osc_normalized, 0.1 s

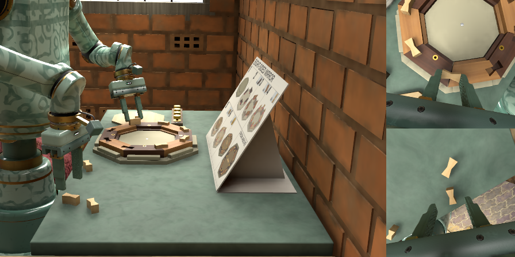R 290 -349 878, 0 0 -100, -22 -97 0, 54. L 314 162 879, 28 -34 -90, -84 -53 -6, 34. Base. Camera 650 -1239 1284, -10 95 -29, 99 11 2

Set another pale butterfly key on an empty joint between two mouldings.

[0.000, 0.000, 0.000, 0.000, 0.000, 0.000, 0.02, 0.000, 0.000, 0.000, 0.000, 0.000, 0.000, 0.14, 0.000, 0.000, 0.000]
